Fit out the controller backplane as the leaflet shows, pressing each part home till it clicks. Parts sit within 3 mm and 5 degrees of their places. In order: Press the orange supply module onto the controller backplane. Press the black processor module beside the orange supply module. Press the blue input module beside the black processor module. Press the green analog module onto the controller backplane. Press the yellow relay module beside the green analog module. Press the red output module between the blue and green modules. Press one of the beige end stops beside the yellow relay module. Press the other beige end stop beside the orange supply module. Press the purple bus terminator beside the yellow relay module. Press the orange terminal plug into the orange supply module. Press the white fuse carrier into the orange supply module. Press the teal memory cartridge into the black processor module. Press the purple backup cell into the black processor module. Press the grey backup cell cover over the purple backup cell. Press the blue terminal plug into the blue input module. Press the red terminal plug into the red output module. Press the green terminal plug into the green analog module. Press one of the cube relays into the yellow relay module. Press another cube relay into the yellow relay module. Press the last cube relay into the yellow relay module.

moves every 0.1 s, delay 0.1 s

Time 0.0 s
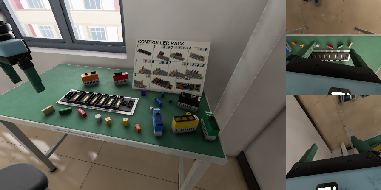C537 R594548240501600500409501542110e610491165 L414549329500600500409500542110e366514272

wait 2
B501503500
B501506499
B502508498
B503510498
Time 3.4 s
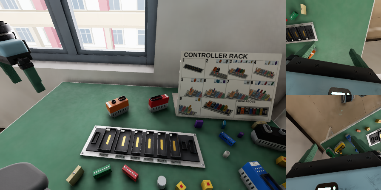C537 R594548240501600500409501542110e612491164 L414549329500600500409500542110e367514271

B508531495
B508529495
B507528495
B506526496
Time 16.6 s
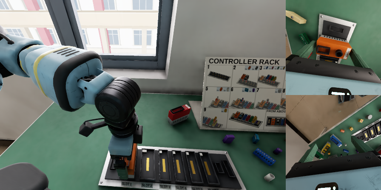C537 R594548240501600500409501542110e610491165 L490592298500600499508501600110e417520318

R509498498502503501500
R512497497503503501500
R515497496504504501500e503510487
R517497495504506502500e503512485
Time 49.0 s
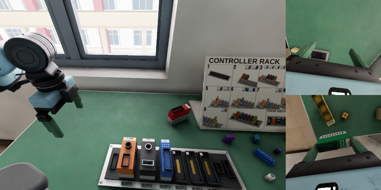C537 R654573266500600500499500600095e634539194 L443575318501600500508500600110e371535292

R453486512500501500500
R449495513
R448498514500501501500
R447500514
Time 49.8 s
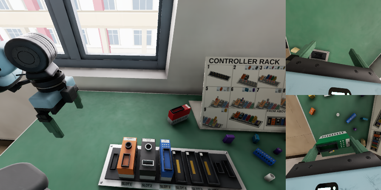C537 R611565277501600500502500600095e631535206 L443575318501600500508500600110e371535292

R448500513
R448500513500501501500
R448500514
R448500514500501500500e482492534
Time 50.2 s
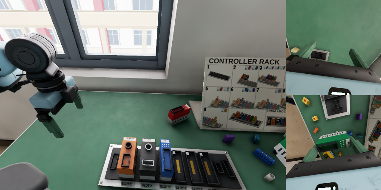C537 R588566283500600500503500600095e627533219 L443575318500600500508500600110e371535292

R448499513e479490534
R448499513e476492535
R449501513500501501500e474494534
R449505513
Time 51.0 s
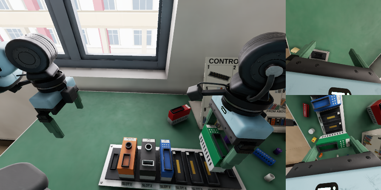C537 R545572294501600499506500600095e606531249 L443576318501600500508500600110e371535292

R495526500
R499517499
R500509500
hold
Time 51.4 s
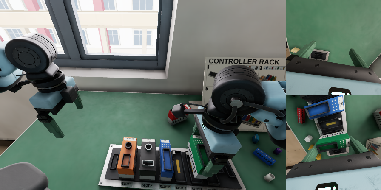C537 R541584295501600500506500600095e604537251 L443575318501600500508500600110e371535292

hold
hold
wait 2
R501501500
R500502500
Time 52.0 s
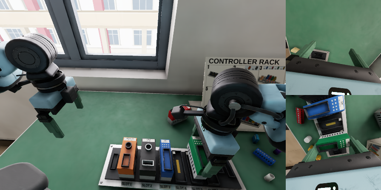C537 R541585295500600500506500600095e605538251 L443575318501600500508500600110e371535292

R500503499
R500504499
R500504500
R500504500
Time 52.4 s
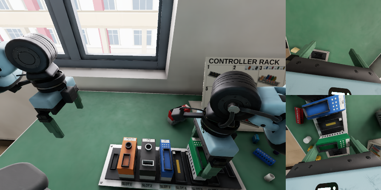C537 R541587295500600500506500600095e605539251 L443575318501600500508500600110e371535292

R500505500
R500505500
R500505499
R500505499
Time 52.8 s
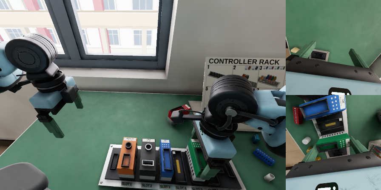C537 R541589295500600500506500600095e605540251 L443575318501600500508500600110e371535292

R500506501
R500507501
R500508500
R500509500501500500500
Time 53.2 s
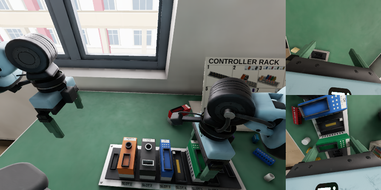C537 R541590295501600500506500600095e605541252 L443575318501600500508500600110e371535292

R500511500
R500511501e499502501
R500510501
hold
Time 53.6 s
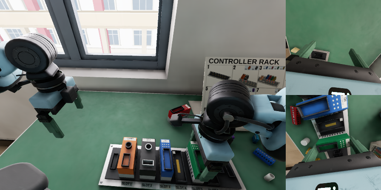C537 R541591295501600500506500600095e605541252 L443575318501600500508500600110e371535292

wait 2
R500506501
R500502501500500500515
hold
R500500500
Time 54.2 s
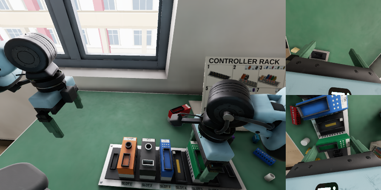C537 R541591295501600500506500600105e605540251 L443575318501600500508500600110e371535292

hold
R500497500
R500488500
R502479500500501500500
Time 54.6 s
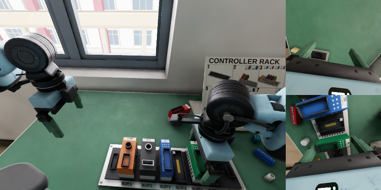C537 R541591295501600500506500600110e605540251 L443575318501600500508500600110e371535292

R510478498500504500500
R521484495500508500500
R533491491500513500500
R543495488500517500500
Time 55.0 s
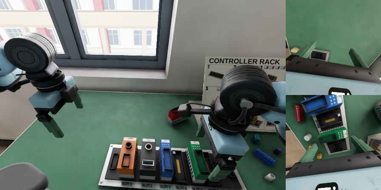C537 R546583293501600500512500599110e608536248 L443575318501600500508500600110e371535292

R548496486500518500500
R548496486500518500500e526499465
R547497487499519500500e524497463
R547497487499519500500
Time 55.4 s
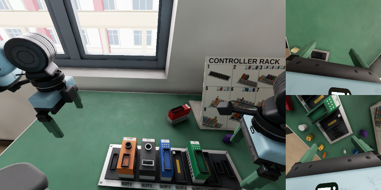C537 R566580288501600501538499592110e620536233 L443575318501600500508500600110e371535292

R547497487500518500500
R547498487500518500500
R548497487500519500500
R548497487499519499500
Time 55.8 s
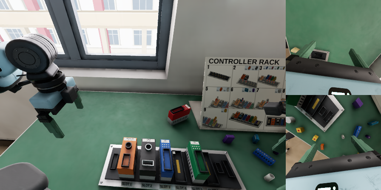C537 R587580282500600500563500578110e628537218 L443576318501600500508500600110e371535292

R547497487499518499500
R547496487500518500500e507499472
R547497487500518500500e506499473
R546497488500518499500e504501478
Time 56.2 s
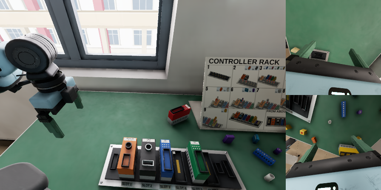C537 R608578276500600500582500557110e632538204 L443576318501600500508500600110e371535292

R540498490500518499500e502501482
R534499491500517500500
R527502492500512500500
R521504494500506499500
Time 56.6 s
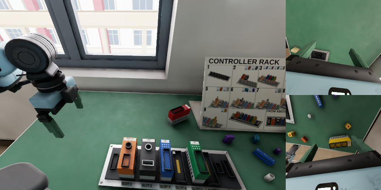C537 R626577271499600500595501532110e634538196 L443575318501600500508500600110e371535292

R513505497
R506505499
hold
R500501500500500500500
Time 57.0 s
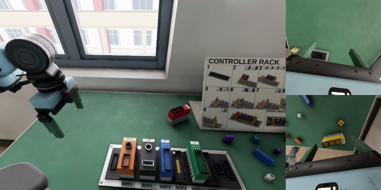C537 R632579269500600500596500527110e634539193 L443575318501600500508500600110e371535292

hold
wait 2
R500506492
R500513485
R501521485
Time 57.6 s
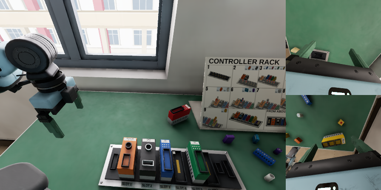C537 R632581267500600500596500527110e634541190 L443576318501600500508500600110e371535292

R501526488
R500525493
R500518498
R500512500
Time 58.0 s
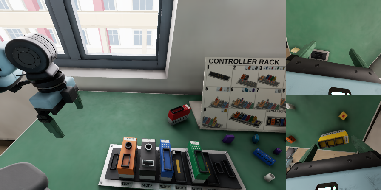C537 R632591263500600500596500527110e634543186 L443575318501600500508500600110e371535292

R500507500
hold
hold
hold
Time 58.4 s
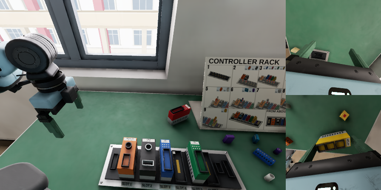C537 R632594263500600500596500527110e634544186 L443575318501600500508500600110e371535292

R500500500500500500460
R500500500500500500460
R500500500500500500460
R500500500500500500460
R500500500500500500490
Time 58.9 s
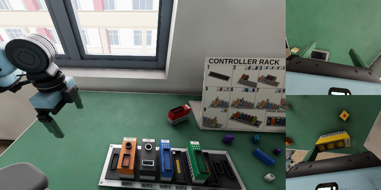C537 R632594263500600500596500527096e634544186 L443575318501600500508500600110e371535292

R500500500500500500490
R497494501500500500490
R492484503
R481479508500494500500
R468482513500485500500e500491517
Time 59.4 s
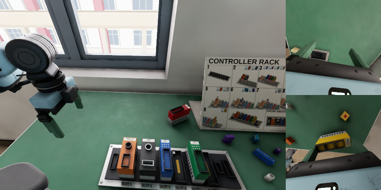C537 R631591263500600500596500527095e634544186 L443575318501600500508500600110e371535292

R456487517499478500500e499490524
R447492520500475500500
R443495522500474501500
R442496522500474501500
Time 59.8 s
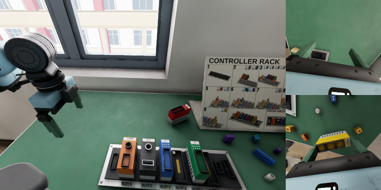C537 R613585270501600500584499555095e633540197 L443575318501600500508500600110e371535292

R442496523500474501500
R443496522500475501500e486495545
R443497522500475500500e482491546
R442496523501474500500
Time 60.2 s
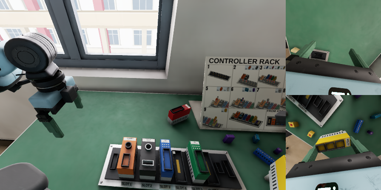C537 R584583281500600499552501585095e627537222 L443575318500600500508500600110e371535292

R443496522501475501500
R445496521500476501500
R453499518500479501500
R467504512501485500500
